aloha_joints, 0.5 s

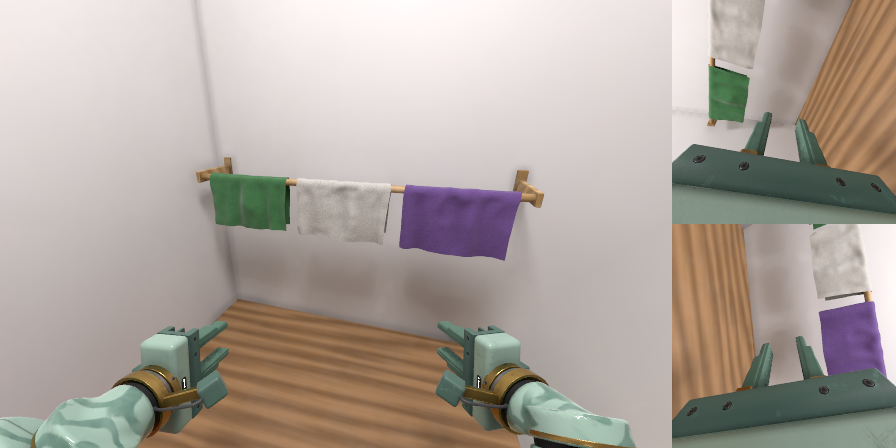R joints 34 44 -36 136 26 -78 -16, 529 -180 348, 94 20 -27, 28 1 96, 34. L joints 93 60 -104 138 20 -78 30, 523 188 354, 95 -19 -26, -27 -1 -96, 34. Torso joints 328. Base. Head 0 20. Camera 163 1 685, 94 0 -35, 0 -100 0
[1.624, 1.051, -1.814, 2.402, 0.341, -1.356, 0.525, 0.31, 0.590, 0.764, -0.630, 2.373, 0.451, -1.361, -0.272, 0.31, 0.328, 0.000, 0.000, 0.000, -0.001, 0.352]

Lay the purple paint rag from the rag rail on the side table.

[1.624, 1.051, -1.814, 2.401, 0.341, -1.357, 0.525, 0.31, 0.590, 0.764, -0.630, 2.373, 0.451, -1.361, -0.272, 0.31, 0.328, 0.004, -0.004, -0.033, -0.002, 0.352]
